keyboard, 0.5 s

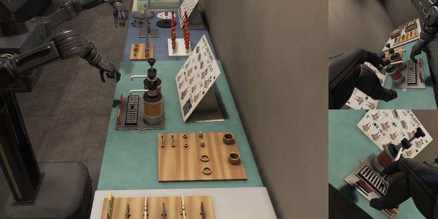R -266 803 1364, 4 100 -1, 100 -4 9, 50, tips 13 8 104, 20 71 105, 6 70 105, -9 34 55, -18 33 50. L -236 622 1614, 1 92 -39, -53 34 78, 54, tips 13 -6 105, 20 -73 105, 6 -73 105, -8 -34 55, -18 -33 50. Base. Camera 957, 0 58 81, 100 1 0

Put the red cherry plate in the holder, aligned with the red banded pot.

esc
